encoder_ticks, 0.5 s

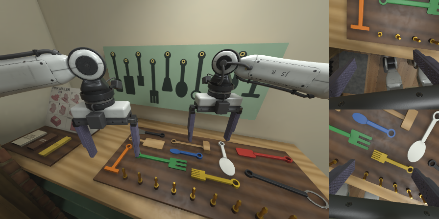R joints 113 35 -95 89 -71 98 -125, 479 -169 213, 0 0 -100, 0 -100 0, 128. L joints 115 39 -92 105 112 -98 67, 413 153 213, 0 0 -100, 0 -100 0, 128. Torso joints 312. Base. Head -1 27. Camera 162 -1 491, 89 -1 -45, -1 -100 0
3339,2443,965,3065,1243,3167,629,128,3354,2488,1000,3239,3326,935,2814,128,312,0,0,2048,2040,2355

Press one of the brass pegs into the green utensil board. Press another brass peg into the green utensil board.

3340,2446,965,3067,1243,3168,629,128,3354,2485,1001,3238,3325,935,2816,128,312,1,0,1888,2040,2355
